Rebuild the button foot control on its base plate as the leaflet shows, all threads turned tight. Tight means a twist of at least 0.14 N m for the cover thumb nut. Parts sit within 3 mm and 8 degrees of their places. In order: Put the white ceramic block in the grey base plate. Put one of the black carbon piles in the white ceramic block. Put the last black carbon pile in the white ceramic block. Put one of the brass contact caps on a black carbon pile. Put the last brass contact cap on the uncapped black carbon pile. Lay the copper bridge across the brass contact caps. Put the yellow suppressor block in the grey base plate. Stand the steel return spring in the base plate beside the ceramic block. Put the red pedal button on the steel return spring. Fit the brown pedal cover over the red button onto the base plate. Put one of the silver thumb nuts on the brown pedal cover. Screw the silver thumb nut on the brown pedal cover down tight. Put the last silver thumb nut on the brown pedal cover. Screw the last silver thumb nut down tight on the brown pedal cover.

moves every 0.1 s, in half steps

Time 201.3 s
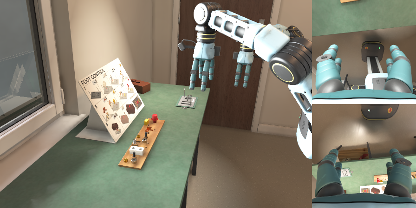C523 R599594546500600500463500407112t519434631i519566631m481566631r481434631e664553584 L540572474500600500537500593112t519566631i519434631m481434631r481566631e588540418

R502500498 L502500498
B502500504
B509501515
B518502529
B527502543
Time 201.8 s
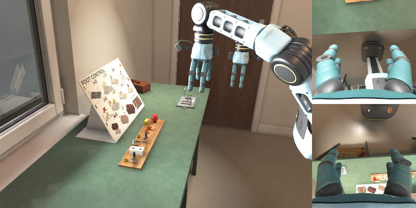C523 R591594543500600500468500405112t519434631i519566631m481566631r481434631e655553585 L536572468500600500532500595112t519566631i519434631m481434631r481566631e586540416

B534503555
B539505565
R502498498 L502498498 B542506571
B544506574
B545506574
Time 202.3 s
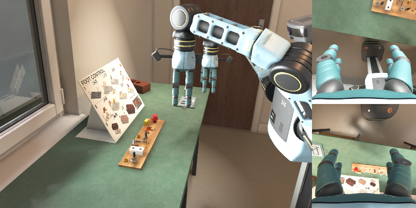C523 R553594526500600500493500400112t519434631i519566631m481566631r481434631e608553583 L519572439500600500507500600112t519566631i519434631m481434631r481566631e581540402

B543505571
B539505565
B533504556
B526503545
B518501531
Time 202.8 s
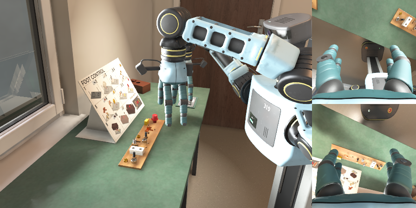C523 R526594504500600500514500401112t519434631i519566631m481566631r481434631e565553571 L510572412500600500486500599112t519566631i519434631m481434631r481566631e579540388

R504498502 B510501516
hold
hold
hold
hold
